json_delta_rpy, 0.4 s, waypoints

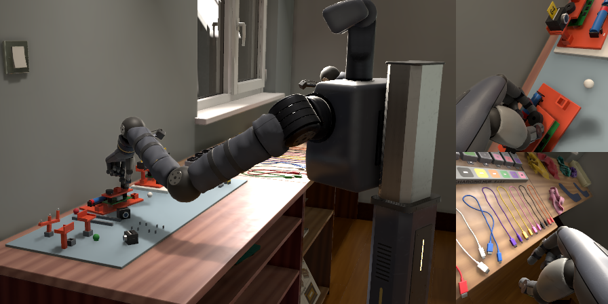R 572 -498 211, -4 -8 -100, 81 -59 1, 13, tips 15 27 124, 15 66 126, 7 44 74, -10 40 66, -22 39 60. L 686 336 75, -1 1 -100, -99 13 1, 7, tips 15 -32 124, 15 -64 126, 6 -43 72, -9 -40 64, -21 -40 58. Base. Camera -815 1218 551, 73 -65 -21, -66 -75 2

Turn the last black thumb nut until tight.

{"right": {"position": {"x": -0.2, "y": -0.1, "z": 0.1}, "grip": 0.12, "thumb": {"thumb_x": -0.1, "thumb_y": -0.2, "thumb_z": 0.0}, "index": {"index_x": 0.0, "index_y": 0.2, "index_z": 0.0}, "middle": {"middle_x": -0.1, "middle_y": -0.1, "middle_z": -0.2}, "ring": {"ring_x": 0.0, "ring_y": 0.1, "ring_z": 0.0}, "little": {"little_x": 0.3, "little_y": 0.0, "little_z": 0.0}}, "left": {"position": {"x": 1.9, "y": -0.1, "z": 0.9}, "rotation": {"roll": -0.5, "pitch": -0.9, "yaw": -23.3}, "grip": 0.00, "thumb": {"thumb_x": 1.4, "thumb_y": -17.0, "thumb_z": -5.5}, "index": {"index_x": 3.1, "index_y": 19.6, "index_z": -6.6}, "middle": {"middle_x": 0.1, "middle_y": -0.1, "middle_z": -4.8}, "ring": {"ring_x": -0.5, "ring_y": 0.1, "ring_z": -4.3}, "little": {"little_x": -0.1, "little_y": -0.3, "little_z": -3.8}}, "base": {"forward": -0.1, "left": 0.0, "turn_left": 0.0}}
